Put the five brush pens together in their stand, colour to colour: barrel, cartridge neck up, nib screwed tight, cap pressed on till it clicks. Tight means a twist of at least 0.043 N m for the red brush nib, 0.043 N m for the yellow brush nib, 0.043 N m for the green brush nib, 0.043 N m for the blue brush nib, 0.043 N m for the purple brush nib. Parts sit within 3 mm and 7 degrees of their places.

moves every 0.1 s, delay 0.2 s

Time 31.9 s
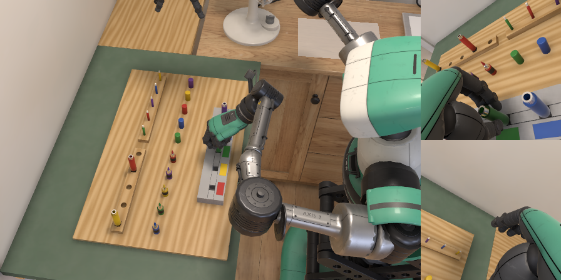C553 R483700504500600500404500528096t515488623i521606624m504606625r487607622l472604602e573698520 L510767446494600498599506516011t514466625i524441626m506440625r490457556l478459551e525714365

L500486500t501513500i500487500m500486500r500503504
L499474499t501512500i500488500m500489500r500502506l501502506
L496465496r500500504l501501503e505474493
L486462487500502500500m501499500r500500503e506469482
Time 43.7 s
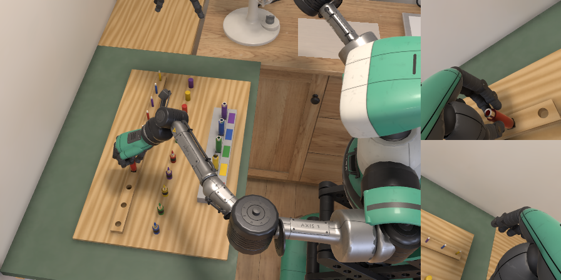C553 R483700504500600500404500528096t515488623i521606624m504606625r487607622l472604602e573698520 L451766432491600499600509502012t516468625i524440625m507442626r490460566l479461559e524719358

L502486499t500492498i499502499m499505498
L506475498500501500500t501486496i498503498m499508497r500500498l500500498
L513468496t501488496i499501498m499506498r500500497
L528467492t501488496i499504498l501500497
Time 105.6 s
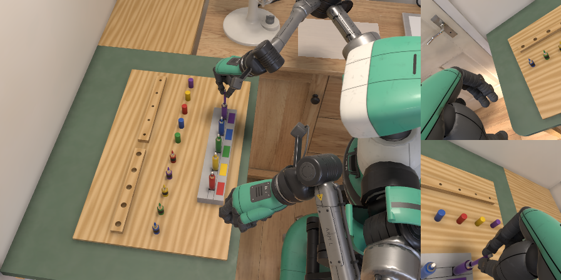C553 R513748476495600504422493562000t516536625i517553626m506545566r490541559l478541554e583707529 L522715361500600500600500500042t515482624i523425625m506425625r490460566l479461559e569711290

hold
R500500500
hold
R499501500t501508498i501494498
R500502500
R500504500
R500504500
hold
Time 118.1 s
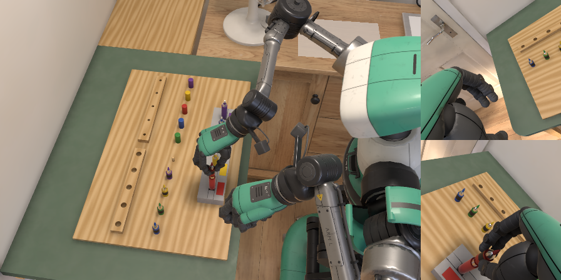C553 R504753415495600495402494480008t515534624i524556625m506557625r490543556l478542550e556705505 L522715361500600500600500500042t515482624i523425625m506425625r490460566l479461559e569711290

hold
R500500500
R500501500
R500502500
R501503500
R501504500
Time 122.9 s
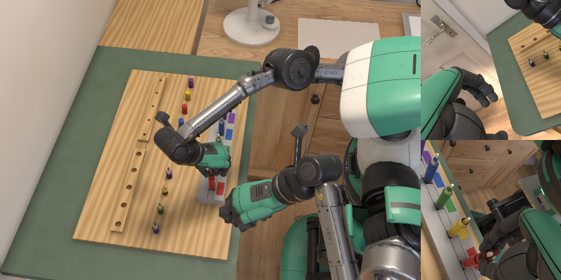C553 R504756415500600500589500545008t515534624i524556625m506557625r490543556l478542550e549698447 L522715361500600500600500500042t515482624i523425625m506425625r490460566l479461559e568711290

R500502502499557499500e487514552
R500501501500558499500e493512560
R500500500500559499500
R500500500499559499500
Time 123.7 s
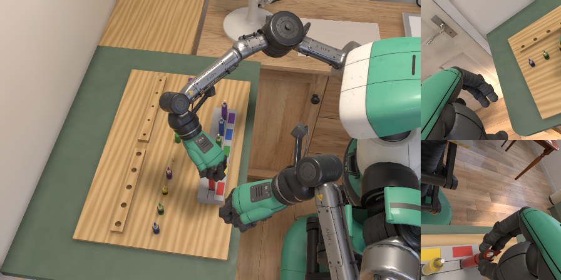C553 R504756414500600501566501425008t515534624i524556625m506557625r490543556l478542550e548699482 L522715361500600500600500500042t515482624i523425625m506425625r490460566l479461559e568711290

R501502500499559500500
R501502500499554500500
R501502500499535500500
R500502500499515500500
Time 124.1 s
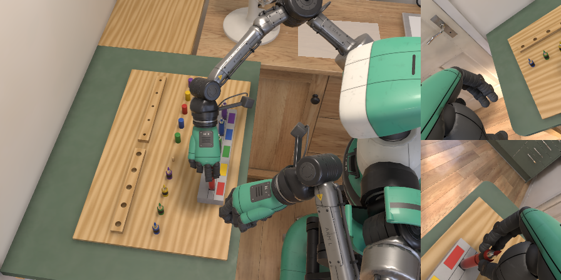C553 R504756414500600501491501400008t515534624i524556625m506557625r490543556l478542550e560687495 L522715361500600500600500500042t515482624i523425625m506425625r490460566l479461559e568711290

hold
hold
hold
hold
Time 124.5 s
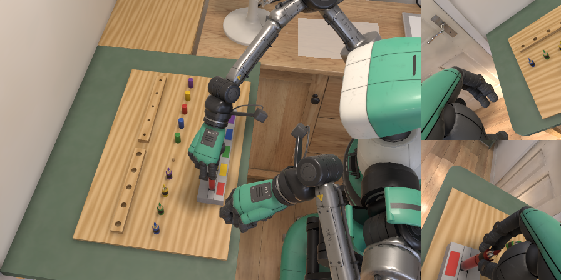C553 R504756414500600499461499408008t515534624i524556625m506557625r490543556l478542550e566678493 L522715361500600500600500500042t515482624i523425625m506425625r490460566l479461559e568711290

R501503500500502500500t502507498i499496499m500498499
R500503500500504500500t500501500i500499500m500499500
Rt500499500i500501500m500501500
R501502500500498499500t500498500i500502500m500502500
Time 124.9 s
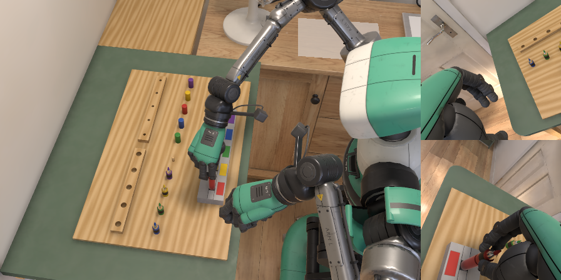C553 R504756414499600499460499408008t515534624i524556625m506557625r490543556l478542550e566678493 L522715361500600500600500500042t515482624i523425625m506425625r490460566l479461559e568711290

R501501500501479500500t500498500i500503500m500503500
R500500500501460500500t500498500i500503500m500503500
R499499501500449500500t500494500i500508500m500508500r500499502l500499501
R499499501499447500500t500495500r500498506l501498505
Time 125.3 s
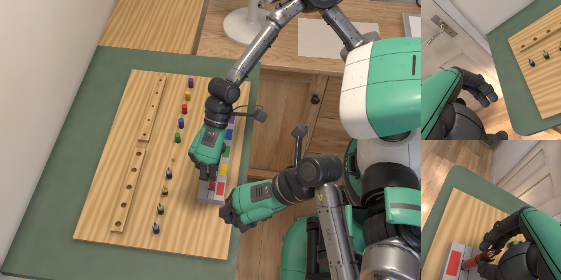C553 R504757414500600500468500405012t515531624i524558626m506559625r490543556l478542550e565680494 L522715361500600500600500500042t515482624i523425625m506425625r490460566l479461559e568711290

R500499500499446500500t500497500i499506500r500498504l500498504
R501499499500446500500r500497504l501498506e473524460
R501499499500447501500t500501500r500498504l500500503
R501499499500447501500l500500503
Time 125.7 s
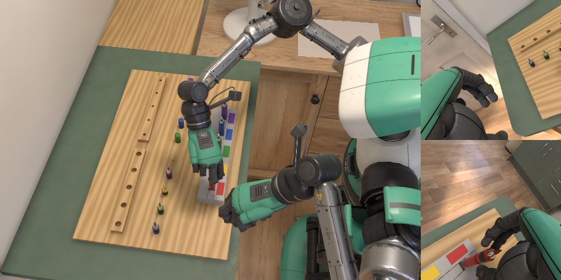C553 R504757415500600500539500408025t515526625i524566625m506566625r490541560l478540554e552697491 L522715361500600500600500500042t515482624i523425625m506425625r490460566l479461559e568711290

R501501499501446500500l500500502
R500500499501450500500r500500502
R500499499501468500500l501500501e496511469
R501499500501487500500l501500501
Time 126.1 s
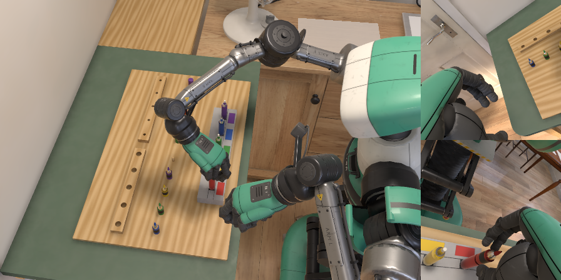C553 R504757415500600499592500460025t515527625i523567625m506567625r490539564l478540558e544705472 L522715361500600500600500500042t515482624i523425625m506425625r490460566l479461559e568711290

Rr500501501
hold
Rt500503500i500497500m500498501
R499498499500498501500t500506500i500495500m500496501
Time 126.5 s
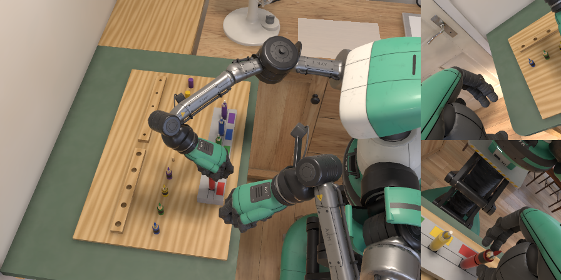C553 R504756415501600499599499487025t515527625i523567625m506567625r490539565l479539559e543708465 L522715361500600500600500500042t515482624i523425625m506425625r490460566l479461559e568711290

R499496500500496501500i500495500m500496500
R499496501t500505500i500494500m500494500
R500498501t500505500i500494500m500494500
Rt500505500i500494500m500495500
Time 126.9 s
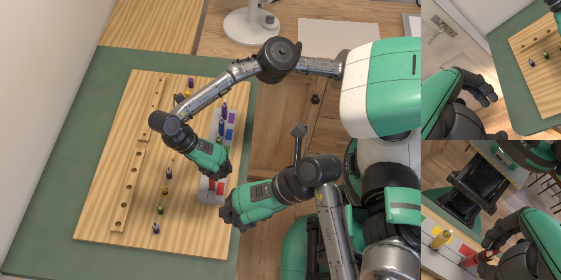C553 R504756414500600499600500490017t515532625i523562626m506563626r490540566l479539559e543707464 L522715361500600500600500500042t515482624i523425625m506425625r490460566l479461559e568711290

Rt500501499i500498499m500499499
Rt500506498i500498499m500498499
R500500500500503500500t501511496i499496498m500496498r500500497l500500498e499505504
R500500501500520500500t501513496i499495498m499494498e498505520
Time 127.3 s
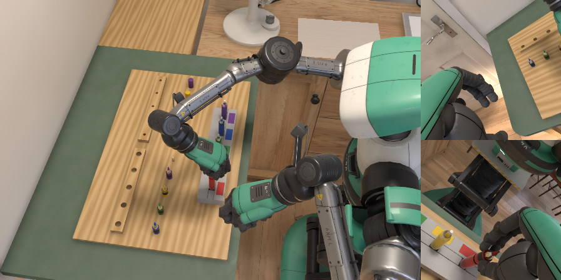C553 R504755415500600499600500491011t515533625i524558626m507559626r490540566l479539559e543707464 L522715361500600500600500500042t515482624i523425625m506425625r490460566l479461559e568711290

R500500501500539499500i499494498r500500497l501500497
R500500502500551499500r500500497
R500499501500553499500t502511497r500500497l501501498
R501499500499553500500r500500497l500500498
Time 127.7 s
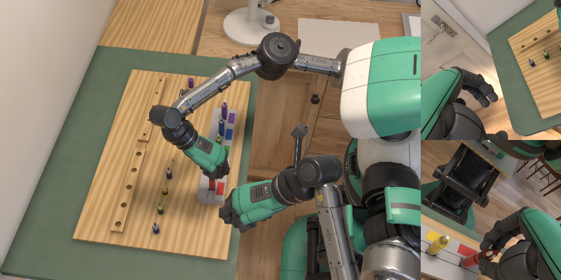C553 R504756415500600500594500465008t514535624i524558625m506558625r490540563l479539557e543708471 L522715361500600500600500500042t515482624i523425625m506425625r490460566l479461559e568711290

R501499500499553500500
R501500500499553500500i498494498r500501497l500500498
R501500500499553499500e528472533
R501500500499553499500
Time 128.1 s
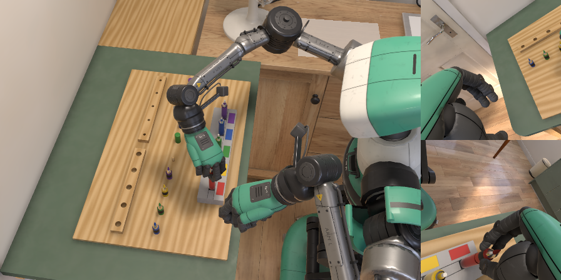C553 R504756415500600501546501411008t514536624i524558625m506558625r490540560l479540555e549704492 L522715361500600500600500500042t515482624i523425625m506425625r490460566l479461559e568711290

R501500500499550500500t503510497r499501498l500501498e532452506
R501500500499532500500
R500500500500513500500
Rr500502499l500501499
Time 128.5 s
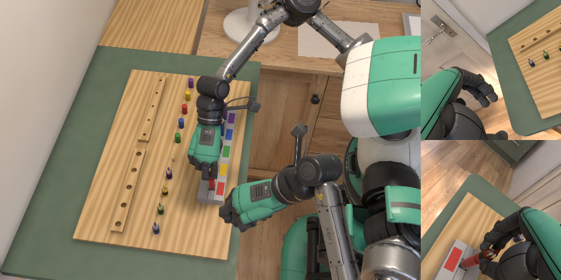C553 R504756415500600500475500403008t514536624i524558625m506558625r490541558l479540553e561690501 L522715361500600500600500500042t515482624i523425625m506425625r490460566l479461559e569711290

R500500501
hold
hold
R500500500
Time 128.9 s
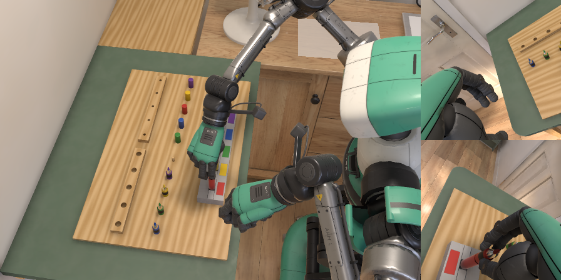C553 R504756415500600500464500407008t515535624i524558625m506558625r490543556l478542551e563686500 L522715361500600500600500500042t515482624i523425625m506425625r490460566l479461559e568711290

R500500500500501500500t501506498i499496499m500498499
R500500500500503500500t500501500i500499500m500499500
R500500500500503500500t500499500i500501500m500501500
R500500500500502500500t500499500i500502500m500502500
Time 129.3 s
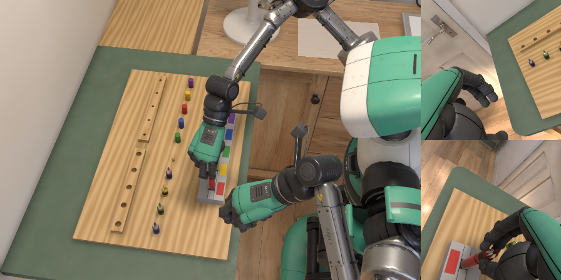C553 R504756415500600500463500407008t515535624i524558626m506558625r490543556l478542551e563685500 L522715361500600500600500500042t515482624i523425625m506425625r490460566l479461559e568711290

R500500500500491500500t500498500i500503500m500503500
R500500500500472501500t500498500i500503500m500503500
R499500500500456501500t500493500i500507500m500507500r500499502l500499501
R499499501500449500500t501494500i500505500r500498506l501498505
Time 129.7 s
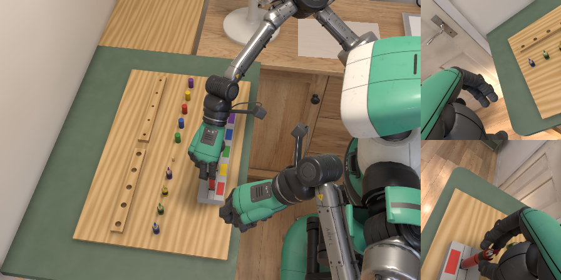C553 R504756415500600500469500405013t514533624i524561626m506561625r490543556l478542551e563686500 L522715361500600500600500500042t515482624i523425625m506425625r490460566l479461559e568711290

R500499500500447500500r500499504l500499503
R500499499500447500500m501501500r500497504l501499506
R500499498500447500500r500498504
R501499499500447500500l501499504
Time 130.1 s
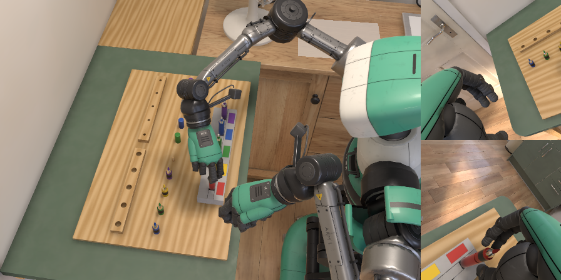C553 R504756415499600500539500408025t515527624i524566626m506567625r490541560l478540555e552701496 L522715361500600500600500500042t515482624i523425625m506425625r490460566l479461559e568711290

R501500499500447501500
R500500499501448501500r500500502
R500499499501457501500r500501501
R501499499501476500500r500501501
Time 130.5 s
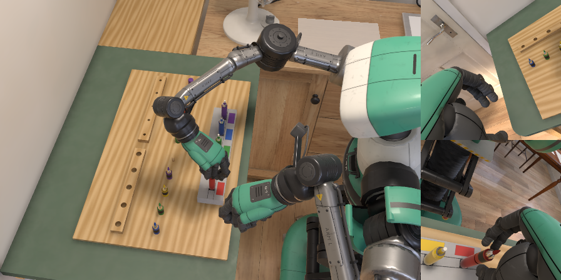C553 R504756415500600498591499459025t515527624i524566626m507567625r490539564l479539559e544708477 L522715361500600500600500500042t515482624i523425625m506425625r490460566l479461559e568711290

Rr500501501
hold
hold
R500499500501498501500t500505500i500494500m500495500
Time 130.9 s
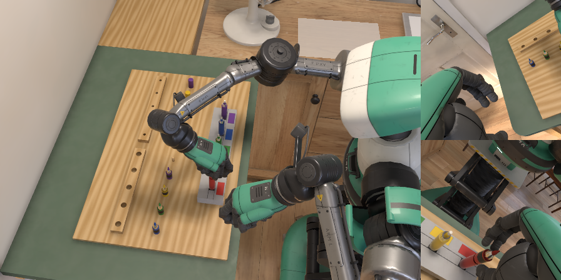C553 R504755415500600499599499488025t515527624i524566626m507567625r490540566l479539559e542710465 L522715361500600500600500500042t515482624i523425625m506425625r490460566l479461559e568711290

R500499500501496501500
Rt500505500i500494500m500495500
Rt500504500i500494500m500494500
Rt500504500i500494500m500495500
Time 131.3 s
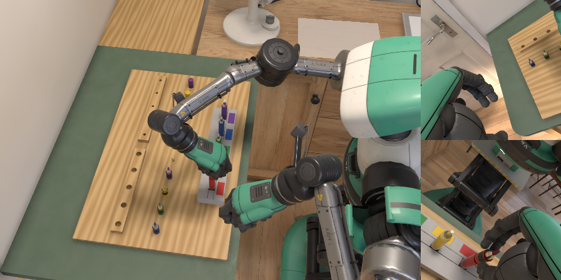C553 R504755415500600500600500491017t515531624i524561626m507562625r490540566l479539559e542709464 L522715361500600500600500500042t515482624i523425625m506425625r490460566l479461559e568711290

Rt500504500i500493500m500494500
Rt500502499i499498499m500498499
R500500500500503500500t500507497i499497498m499497498r500500499l500500499
R500501501500521500500t501512496i499496498m499496497r500500497l500500497
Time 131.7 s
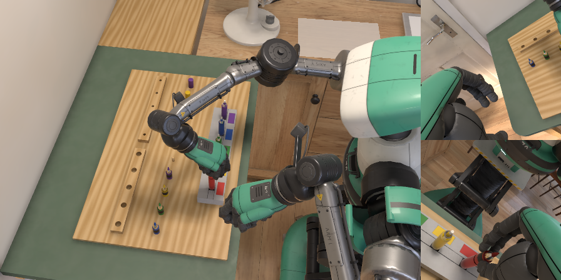C553 R504755415500600500600500491011t515532625i525556627m507558626r490540566l479539559e543709464 L522715361500600500600500500042t515482624i523425625m506425625r490460566l479461559e568711290

R500500501500540499500t501514496i499495498l501500497
R500499502499550499500t501512497m500495498r500500497
R500499502499553500500r500500497l501501498
R501500501499553500500m500494498l500500498
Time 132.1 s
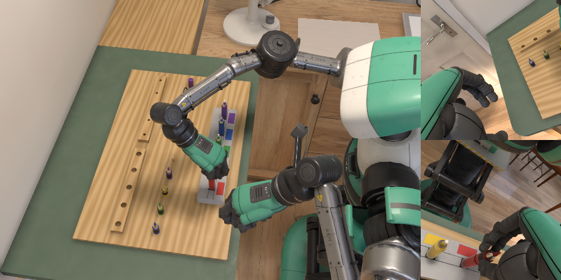C553 R504756415500600501590500457009t515534624i524556626m506559625r490540563l479539557e543709471 L522715361500600500600500500042t515482624i523425625m506425625r490460566l479461559e569711290

R501500501499553499500r500500497l500500498
R501500501499553499500r500500497l500500498
R500500501499554500500
R501501500499553500500r500501497l500501498
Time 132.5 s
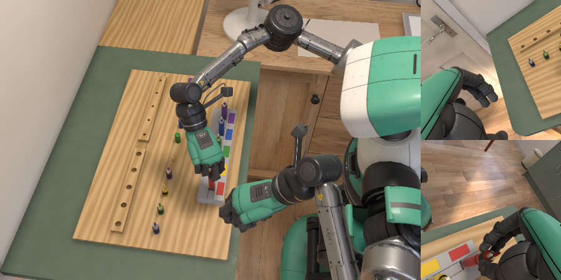C553 R504756415500600500538500407009t515534624i524556625m506559625r490540560l479539554e549706492 L522715361500600500600500500042t515482624i523425625m506425625r490460566l479461559e569711290

R501501500499549500500
R501500500499532500500
R501500500499514500500r499501499l500501499
hold
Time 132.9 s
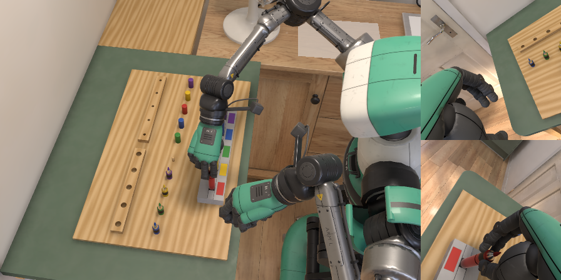C553 R504756415500600500469500405009t515534624i524556625m506559625r491541557l479540552e560694503 L522715361500600500600500500042t515482624i523425625m506425625r490460566l479461559e569711290

hold
R500500500501501500500t502508498i499496499m500495498r500501499
R500500500501503500500t501503499i500499499m500498499r501500500
Rt500499500i500501500m500501500
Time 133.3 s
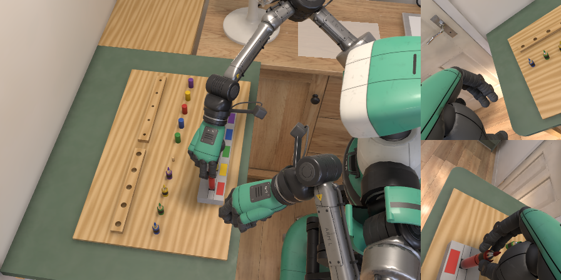C553 R504756415500600499463499407009t515534624i524556625m506559625r490542556l478541551e562690503 L522715361500600500600500500042t515482624i523425625m506425625r490460566l479461559e568711290

R500501500500498500500t500499500m500502500r500499500
R500500500500480500500t500498500i500502500m500502500
R499500501500461500500t500498500i500503500m500503500
R499500501500450500500t500494500i500508500m500506500r500500502l500499501
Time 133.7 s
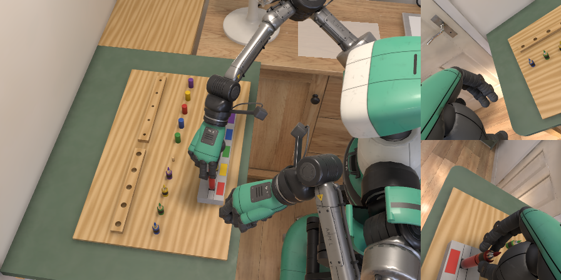C553 R504756415500600500465500406012t515532624i524557625m506560626r491541556l478541551e562690502 L522715361500600500600500500042t515482624i523425625m506425625r490460566l479461559e568711290

R499499500500448500500i500508500m500506500r500500504
R500498499500447501500t500497500r500501505l500498505
R500499499500447501500r500499506
R500499499500447500500
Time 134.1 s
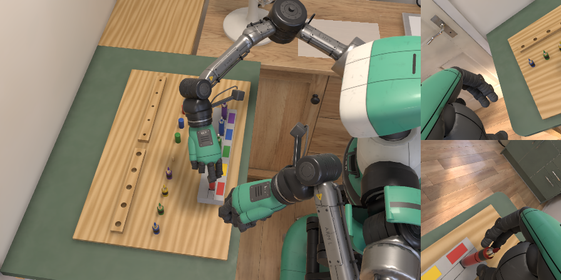C553 R504756415500600500532500405024t515527624i524565625m507566625r490541559l478540552e552704498 L522715361500600500600500500042t515482624i523425625m506425625r490460566l479461559e568711290

R500499499500448500500r500499503l501500502
R500500499501448501500r500500502l501500502
R501500499501451501500
R501499499501468500500r500500502l500500502
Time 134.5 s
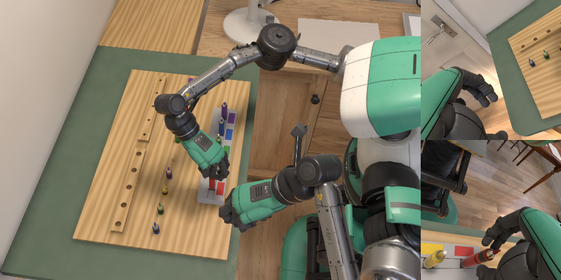C553 R504755415500600498587499451025t515527624i524566625m507567625r490540564l479539557e544710479 L522715361500600500600500500042t515482624i523425625m506425625r490460566l479461559e568711290

R500499500501487500500l500500502
hold
R500499501501500501500
hold
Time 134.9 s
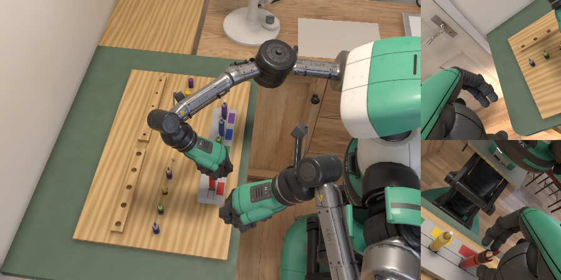C553 R504755415501600499599499487025t515527624i524566625m507567625r490540566l479539559e542712466 L522715361500600500600500500042t515482624i523425625m506425625r490460566l479461559e568711290

hold
R500500499500498500500t500503500i500497500m500497500
R500500498500496500500t500505500i500495500m500495500
Rt500505500m500495500
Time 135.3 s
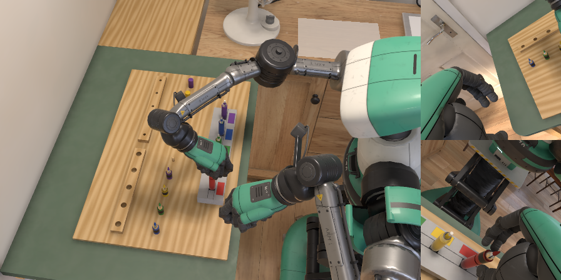C553 R504755415500600500599500488025t515527624i524566625m507567625r490540566l479539560e542711465 L522715361500600500600500500042t515482624i523425625m506425625r490460566l479461559e568711290

R501500499t500505500i500495500m500494500
Rt500504500i500495500m500494500
Rt500504500i500495500m500494500
Rt500499500m500494500
